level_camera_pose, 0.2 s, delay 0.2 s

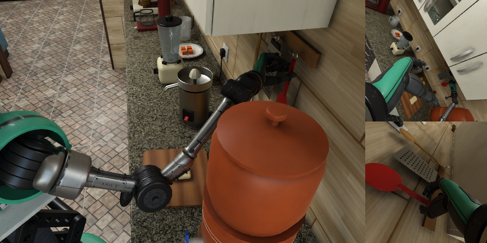R 310 417 714, 99 0 16, -16 -1 99, 30, tips 15 25 124, 23 70 125, 6 70 125, -10 40 66, -21 39 59. L -383 213 901, 90 19 -40, -34 -28 -90, 96, tips 15 12 123, 21 -106 124, 4 -106 125, -13 -107 122, -28 -104 102. Camera 881, 0 65 76, 100 1 0
R577604428599500516484499599030t500500500i500500500m500500500r500500500l500500500 L404553475590519460466472410096t500500500i500500500m500500500r500500500l500500500

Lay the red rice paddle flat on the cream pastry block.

R577604428599500516484499599021t500504501i500494500m500495500
